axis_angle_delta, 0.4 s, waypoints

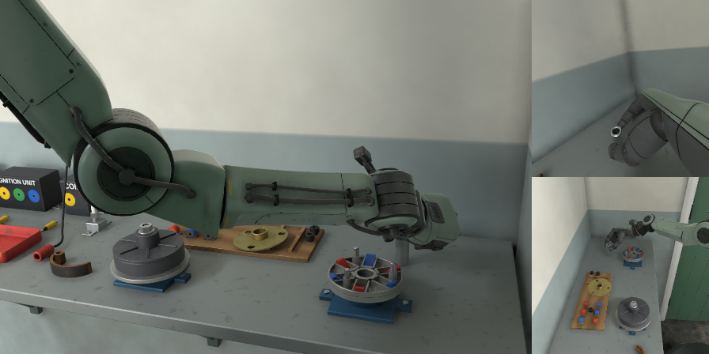R 550 -488 65, 64 32 -70, 44 -90 0, 19, tips 19 30 149, 20 83 150, 8 52 88, -13 49 79. Base. Camera -351 -447 493, 92 20 -34, 20 -98 -5

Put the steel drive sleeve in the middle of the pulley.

position: 0.1 0.2 0.0; rotation: -0.45 0.88 -0.17 15.8; gripper: 1.9; thumb: 0.0 -0.1 0.0; index: 0.0 -0.1 0.0; middle: 0.0 0.0 0.2; ring: 0.0 0.0 0.0
base: 0.0 0.0 0.0
